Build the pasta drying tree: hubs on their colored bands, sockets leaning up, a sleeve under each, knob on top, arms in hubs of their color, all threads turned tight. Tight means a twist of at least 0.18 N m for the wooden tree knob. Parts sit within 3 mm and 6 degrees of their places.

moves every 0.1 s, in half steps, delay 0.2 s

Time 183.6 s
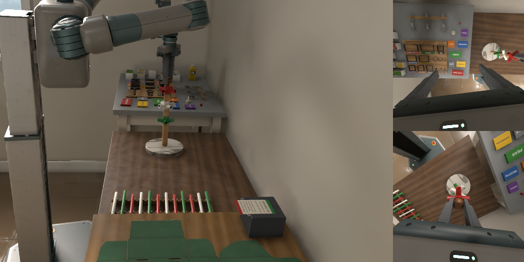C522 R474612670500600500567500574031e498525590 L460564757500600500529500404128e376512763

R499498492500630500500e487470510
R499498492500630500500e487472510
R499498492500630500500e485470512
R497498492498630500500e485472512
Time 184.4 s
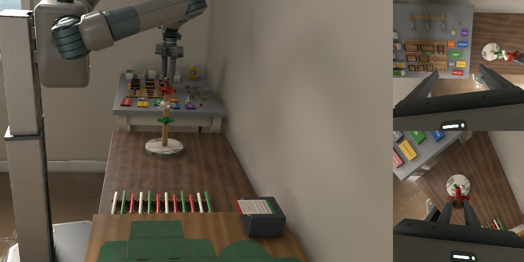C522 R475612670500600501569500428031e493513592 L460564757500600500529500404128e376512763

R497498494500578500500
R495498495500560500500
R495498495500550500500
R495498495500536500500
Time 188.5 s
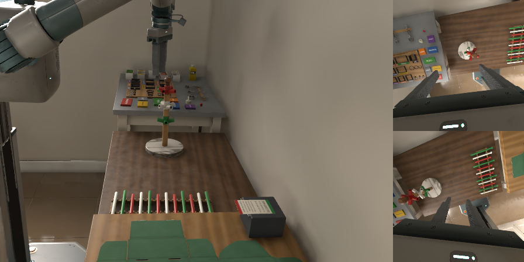C522 R469586606500600500465500406048e465494524 L471564694500600500511500401128e390512716

hold
hold
hold
hold
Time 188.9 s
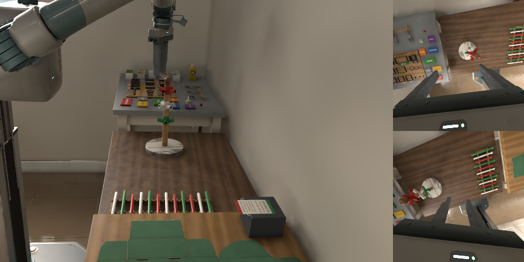C522 R469586606500600500465500406048e465494524 L471563694500600500511500401128e390512716

hold
hold
hold
R506510485500498500477 L495506478500500500460
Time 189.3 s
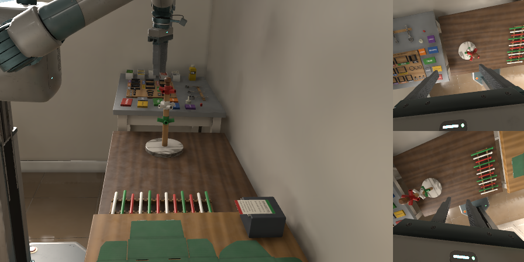C522 R470586606500600500465500406048e465494524 L471564695500600500511500401128e390512716

R519528474500496500500 L497520460500502500460
R537556453500484498500 L500544432500506500460
R553576437500468498500 L501560407500510502460
R565594424500446496500e546566444 L500574385500520502460e542498485
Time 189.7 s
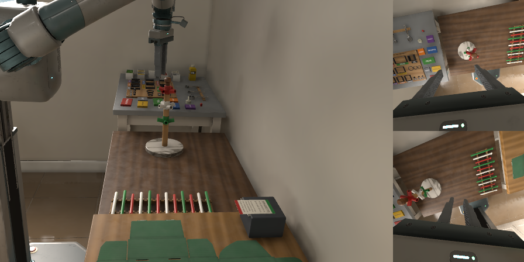C522 R472589604500600500467500406025e467497521 L471566690500600500510500401087e391512716

R571602417499430494500e545574436 L499580373500528502476e556494479
R572606415501420492500e542580430 L496582369498536504500e567494472
R573608417501416492500e539586425 L494584370498540504500e579498466
R573608417503416492500e533588421 L494584370498542504500e589500457
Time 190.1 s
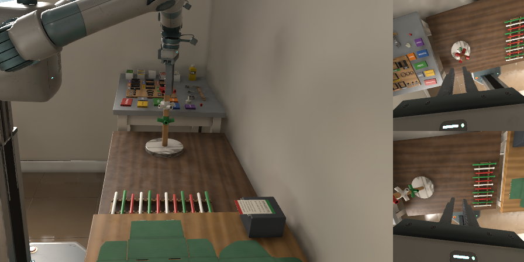C522 R484607590503600500502500400025e475510509 L471580670498600501497501400025e400511712

R573608417503416492500e527590420 L496586369500542504500e598502448
R573608417503416492500e520592419 L496586369500542504500e607508439
R573608417505416493500e515592422 L498586369500542504500e612512428
R573606417505416493500 L498584369498544504500e615518418
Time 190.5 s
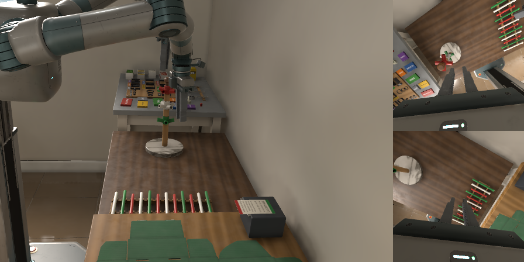C522 R498627575506600504553500415025e481526494 L471596647495600503471501404025e418511703

R571606417505416493500 L498584369500544504500
R567602421507418495500 L497582373500542504500
R565600424507420495500 L497580377500540502500
R564600426508426497500e488618451 L499580379500540502500e599544387
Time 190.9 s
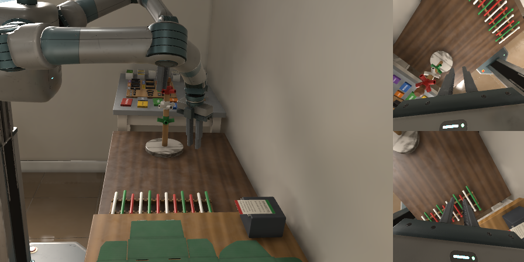C522 R511647560505599511589501454025e481543480 L470612623493600505446501416025e439514686

R560600428506430497500 L499582377502540502500e596548376
R549602440504448498500 L499586375502542504500e589558370
R535600455503466496500 L499586371502542502500e580566363
R517584478502482498500 L499586373502542502500e568570363
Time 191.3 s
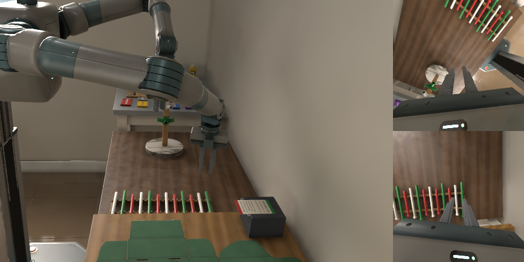C522 R523666547499599517600501499025e479562473 L470628600493599509426501433025e456523664

R507562491 L497584373502542502500e556572362
R500534500 L497584375502542502500e544576362
R498514502 L499586375502542500500e532576361
L501586375502542500500e521582356
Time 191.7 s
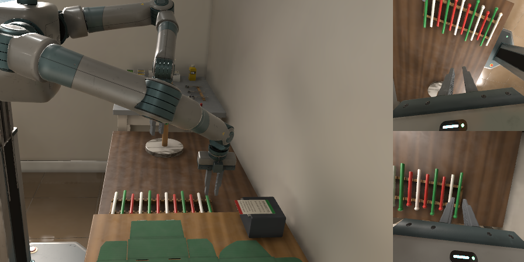C522 R527681542497598518599501510025e478572476 L470644577493599513411500455025e467535638

L501586375502540500500e509582360
L502582381502534500500
L501582391502526498500e489604393
L502582413500516498500e483618427
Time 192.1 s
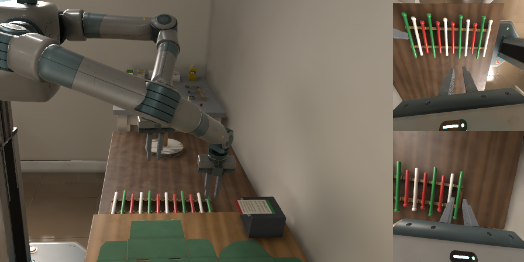C522 R527682542498598518600500510025e478573476 L470660553496599517402499480025e470550611

L499588440500510498500e478622452
L500580470e479598474
L501560490
L502536500
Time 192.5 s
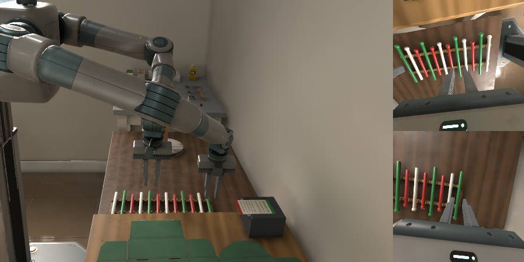C522 R527682542498598517600500510025e478572476 L470676538497598518400499490025e466570600

R496498500
hold
hold
hold
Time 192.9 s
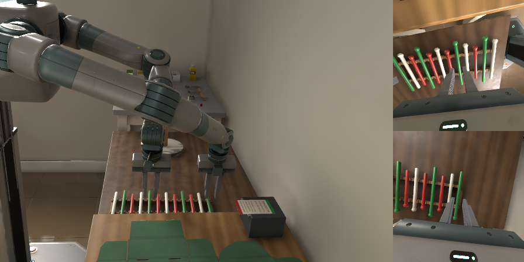C522 R527682542498598517600500510025e478572476 L471683537498598518400500491025e465575599

hold
hold
R498496504 L497496504
hold
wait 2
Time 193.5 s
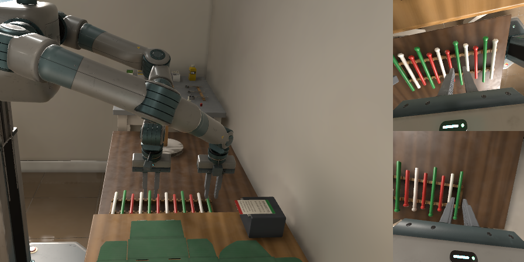C522 R527682542498598517600500510025e478572476 L471683537498598518400500490025e465574599

hold
L496516500e494526501
L496534498e487552506
L494554501498500500500
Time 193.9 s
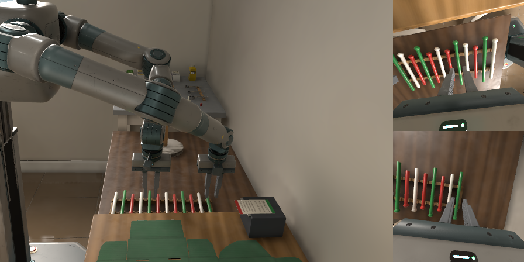C522 R527682542498598517600500510025e478572476 L471683537498598518400500490025e465575599

L498560500
L498552500
R496500502 L498536500
R494516501 L498518502
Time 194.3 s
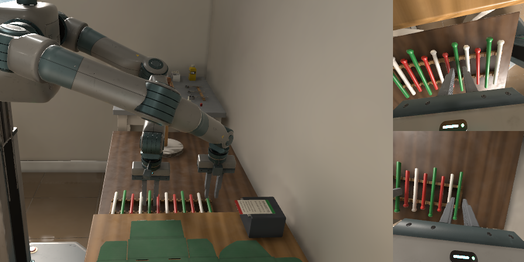C522 R527682542498598517600500510025e478573476 L470694537498598517400499490025e462585599

R494534501 L498506502500500498475
R494552501500502498500
R496560500
R496552500
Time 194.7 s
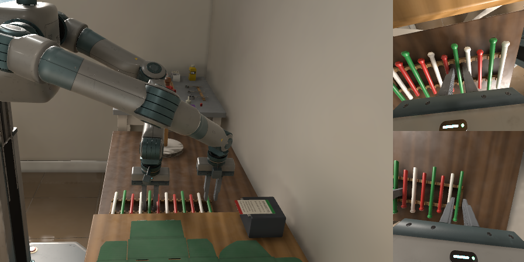C522 R526688542498598517600500510025e477577478 L470696537499599517400500490011e461587599

R496536500 L498494500
R496516502 L498478500
R496506500500500500475 L497460504
L494440515
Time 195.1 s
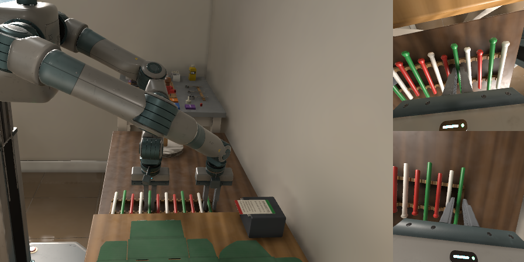C522 R526696542499598518600500509025e476582480 L470695537499599517400500490011e461586599

L491430529
L484438552500496502500e521454560
R498494502 L477452575498490504500e520460578
R498480502 L468464605498476504500e513470609
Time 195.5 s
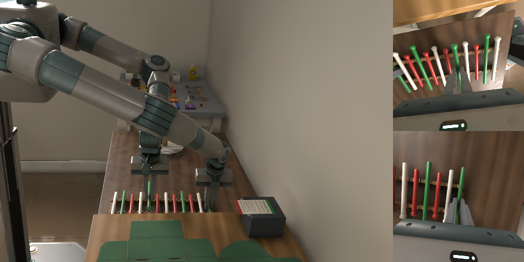C522 R526696542498598518600500509011e476583480 L469684541499599517401501490011e465579606

R498460502 L463468623497460506500e505480638
R493436509 L456470636493442509500e493484662
R485424522 L452470639491428511500
R473428544498500498500e513448505 L453468641489420511500
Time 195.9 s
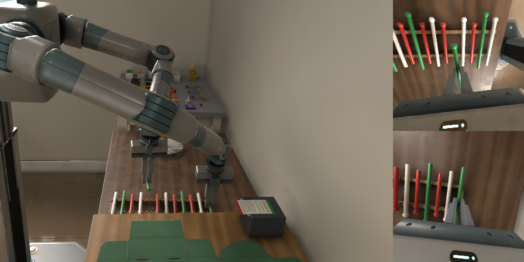C522 R526690543499598518600500509011e477578478 L463678562492599513405497468011e467574630

R461438563497500494500e515450520 L454468638489418509500
R448446587497498488500e519450544 L456468638487418508500
R440446602494498483500 L458468636487418506500
R435446613493498479500 L460468636486418504500
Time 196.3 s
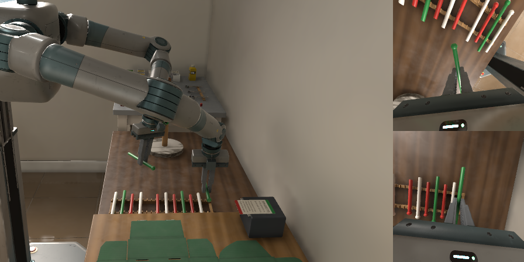C522 R520679553503599516600496509011e480568480 L455672588484599499434488426011e457571666

R433444615493498477500 L460468636486418502500
R434444617493498477500 L462468636486418500500e337476665
R434442617495498476500 L464466635486418498500e320472647
R434442617495498476500 L466466637487418495500e306464630
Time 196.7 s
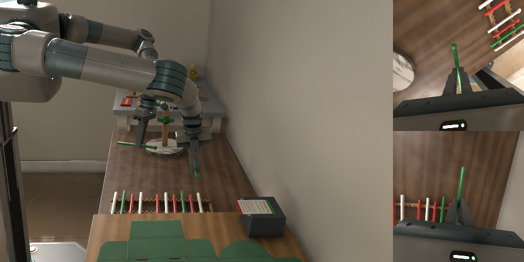C522 R509669574517598512598482511011e483559494 L449667613488597481480479404011e431568700

R435442615495496476500 L468468639487418493500e297466605
R435442615495496474500 L475468640489418491500e296466581
R435442613495496474500 L483468643491418489500e304462558
R435444613495496474500 L495466646491418489500
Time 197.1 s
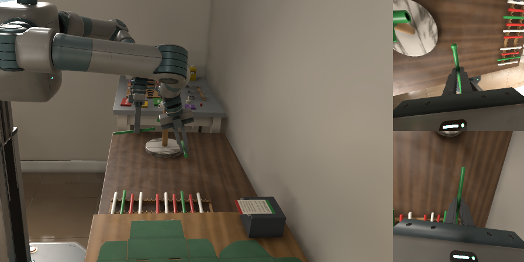C522 R497658596531595509594468514011e482553516 L443661639504595470530470409011e394562721

R439446610495496476500 L510464646492418487500
R444458601496496480500 L524466648494418487500
R451474593498496484500e459522596 L536466649498420486500
R463502579499496490500e464554573 L550466647498420486500e431484498
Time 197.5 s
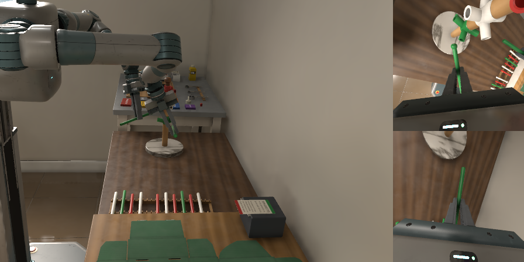C522 R486649617545589506587455518011e476549540 L445655666527593473568462438011e363555726

R474526566499498494500e468580554 L562466644500420486500
R486536548e474574537 L573468638502426486500
R492532533e480564521 L578470632505434487500
L572476614505450489500
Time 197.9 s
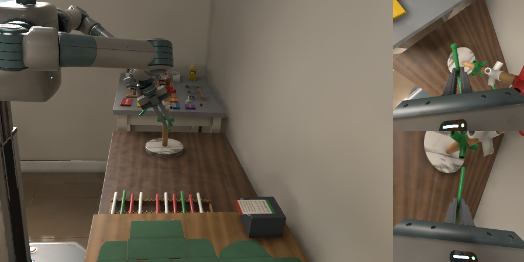C522 R480652630549587506585451519011e470560551 L455649693544589490587455478011e353552726

R497508504 L565484591503466494500
L553508552503482496500
L540532517502492498500
L525542491
